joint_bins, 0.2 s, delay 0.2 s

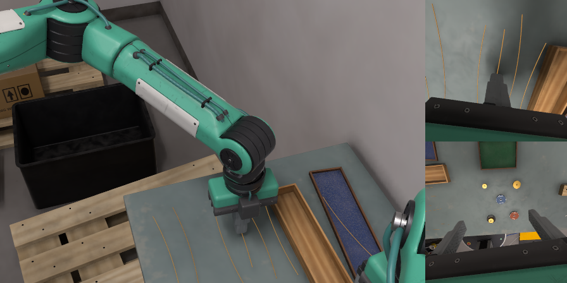R joints 96 46 -86 91 -86 98 -134, 636 -278 256, 0 0 -100, 0 -100 0, 110. L joints 80 23 -97 82 82 -78 142, 638 81 29, 0 0 -100, 99 -15 0, 0. Torso joints 644. Camera 368 -416 800, 28 65 -70, 92 -39 0

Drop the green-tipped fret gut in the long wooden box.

128 128 128 128 128 128 128 255 129 127 129 127 129 127 127 0 128
